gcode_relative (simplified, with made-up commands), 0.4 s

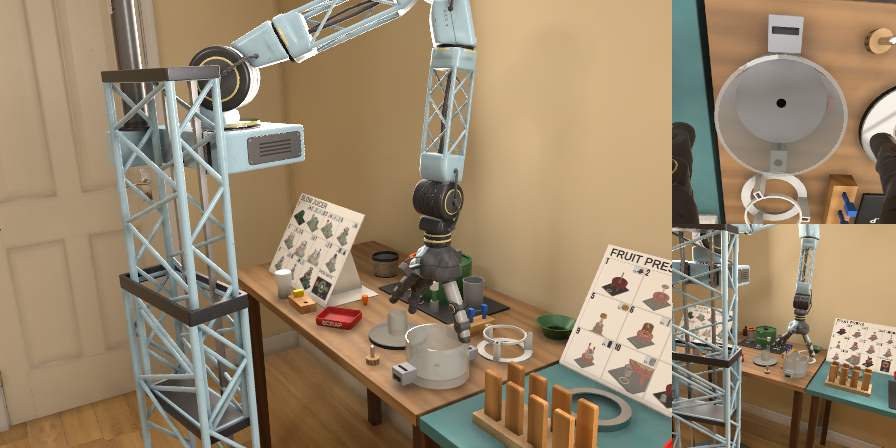R 339 -350 138, 0 2 -100, 21 98 2, 152, tips 0 -93 176, 30 125 157, 0 90 178, -30 122 159. Camera -668 -1169 707, 64 73 -25, 74 -67 -5

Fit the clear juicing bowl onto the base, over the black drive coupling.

G91 G1 X0.7 Y0.8 Z-16.3 A-0.2 B-0.4 C0.0 S152.3
